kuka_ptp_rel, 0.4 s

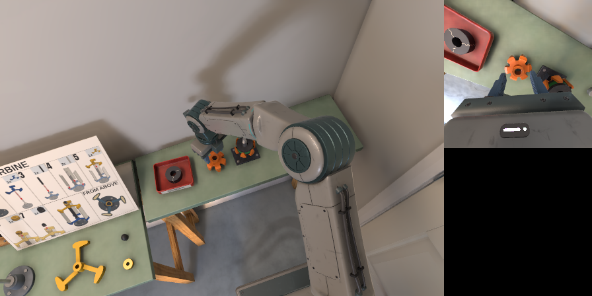R joints 13 50 37 88 -34 53 5, 627 112 79, 1 1 -100, 50 -87 0, 51. Torso joints 560. Base. Camera 198 123 907, 47 -5 -88, -30 -95 -11

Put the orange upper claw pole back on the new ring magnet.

PTP_REL {A1 -0.64, A2 1.59, A3 -1.18, A4 0.44, A5 -0.88, A6 -2.12, A7 0.61}
